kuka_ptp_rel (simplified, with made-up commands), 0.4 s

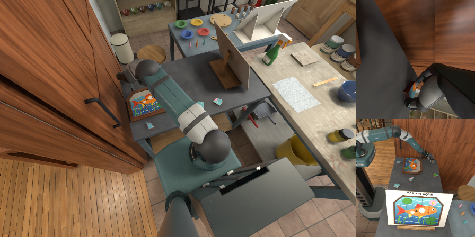R joints -17 74 64 -12 -57, 805 208 14, 59 -35 -73, 51 86 0, 22, tips 15 20 124, 15 71 125, 7 43 69. Torso joints 716. Base. Camera -4 149 806, 40 -17 -90, -40 -92 0

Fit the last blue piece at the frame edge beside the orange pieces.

PTP_REL {A1 0.21, A2 -2.07, A3 -0.40, A4 4.70, A5 4.04}
GRIP(29.6)
SET_thumb({thumb_x -0.1, thumb_y -10.3, thumb_z 0.6})
SET_index({index_x -0.4, index_y 10.8, index_z 0.6})
